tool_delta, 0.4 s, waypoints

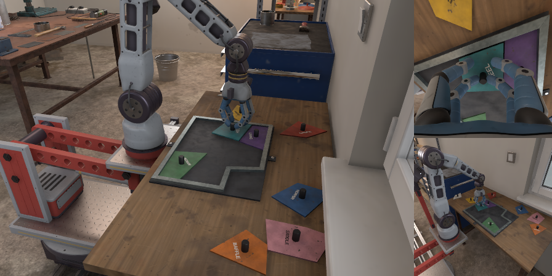R 96 516 994, 0 100 0, 84 0 -55, 29, tips 18 -23 147, 18 22 147, -18 14 145, -18 -14 145. Base. Camera 1352, 0 50 86, 100 0 0

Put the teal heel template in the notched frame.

R503501504500500500501t500500500i500501500m500493497r500507497 B500500500
